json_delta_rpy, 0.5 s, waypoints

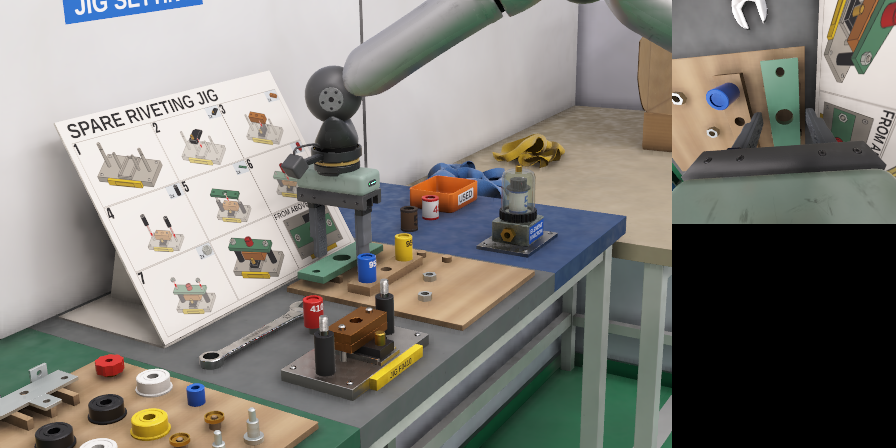R 624 269 38, -1 -1 -100, 100 -1 -1, 62. Camera -113 1349 495, 54 -78 -30, -83 -56 -4

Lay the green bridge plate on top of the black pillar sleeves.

{"arm": {"position": {"x": -0.2, "y": 0.0, "z": -5.6}, "grip": 0.20}}
